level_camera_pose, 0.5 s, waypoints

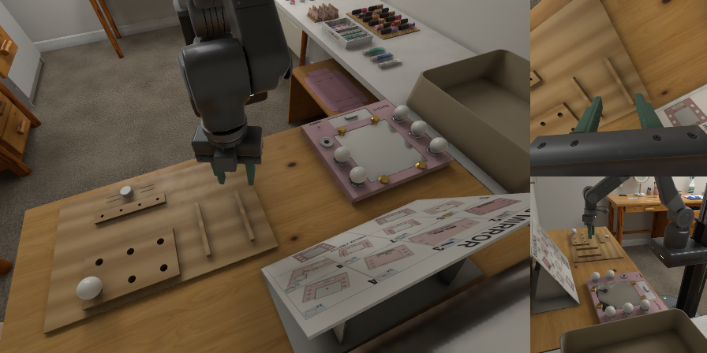R -69 404 293, 0 100 0, 100 0 -7, 48. Base. Camera 553, -2 81 59, 100 3 0
R483601323500600500600500493048 B500500500

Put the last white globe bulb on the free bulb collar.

R440601296500600500588500547048
